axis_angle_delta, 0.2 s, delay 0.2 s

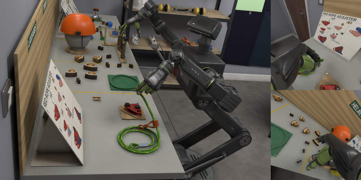R 395 -304 1081, 0 1 -100, 100 -9 0, 96, tips 15 -12 123, 21 106 124, 4 106 125, -13 107 122, -28 104 102. L 471 397 1041, 49 -29 -82, -49 -87 1, 5, tips 15 -33 125, 24 -52 126, 6 -53 126, -10 -43 56, -22 -42 51. Base. Camera 782 1623 1659, -21 -87 -44, -98 18 12

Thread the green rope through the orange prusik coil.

right position: 0.0 0.0 0.0; thumb: 0.0 0.0 0.0
left position: 0.7 0.2 2.5; rotation: -0.41 -0.72 -0.57 4.6; gripper: 0.0; thumb: 0.1 -1.8 -0.6; index: -0.2 0.8 -0.3; middle: -0.1 0.8 -0.4; ring: -0.1 0.0 0.0; little: 0.1 0.1 0.1
base: 0.0 0.0 0.0
